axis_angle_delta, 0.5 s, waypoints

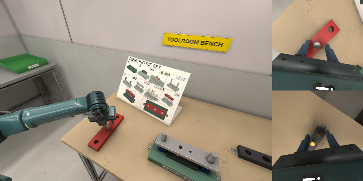R 446 -548 941, 18 -32 -93, -87 -50 0, 53. L 474 250 923, 35 12 -93, 33 -95 0, 52. Base. Camera 115 19 1389, 80 18 -57, 22 -98 0

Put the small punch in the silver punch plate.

right position: 0.0 0.1 -3.5; rotation: -0.03 -0.11 0.99 0.1; gripper: 3.6
left position: 0.0 0.0 0.0
base: 0.0 0.0 0.0
